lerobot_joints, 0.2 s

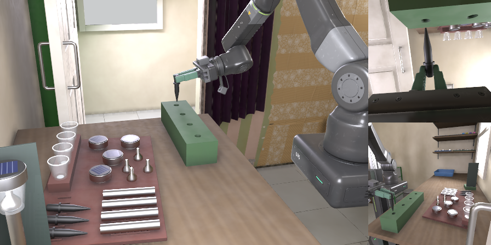R joints 66 52 85 93 70 -136, 467 -401 166, 97 13 -21, -14 99 0, 15. Torso joints 455. Camera 628 818 527, -14 -91 -39, -99 14 1
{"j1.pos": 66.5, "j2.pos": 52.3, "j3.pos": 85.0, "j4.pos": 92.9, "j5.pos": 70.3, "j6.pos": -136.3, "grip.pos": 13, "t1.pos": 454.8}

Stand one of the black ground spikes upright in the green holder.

{"j1.pos": 66.6, "j2.pos": 54.1, "j3.pos": 84.7, "j4.pos": 93.9, "j5.pos": 71.2, "j6.pos": -137.7, "grip.pos": 0, "t1.pos": 454.8}
